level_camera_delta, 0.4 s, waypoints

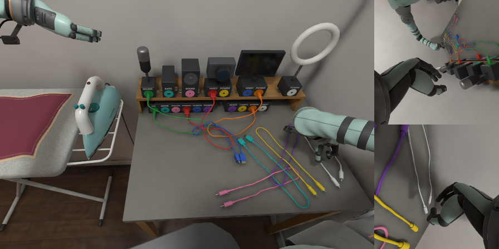R 492 543 277, 20 82 -54, 95 -2 33, 10, tips 14 23 90, 15 55 91, 6 37 62. L -238 227 465, 45 53 72, -85 0 53, 20, tips 13 -23 105, 18 -55 105, 4 -56 105. Base. Head -19 46. Camera 607, 3 79 62, 100 -3 0

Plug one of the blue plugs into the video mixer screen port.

R415501518503520499499t500501500i500501501m500500500 L500500500500500500501t500500500i500500500
